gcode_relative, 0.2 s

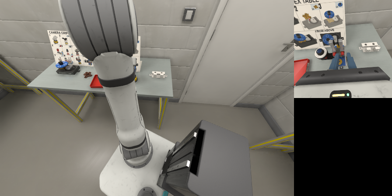R 365 -438 202, 27 -70 -66, -93 -37 2, 24. Base. Head -62 52. Camera -41 83 632, 29 -54 -79, -88 -47 0

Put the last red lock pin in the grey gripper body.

G91 G1 X-7.8 Y18.2 Z25.0 A0.3 B-0.1 C-0.3 S60.4
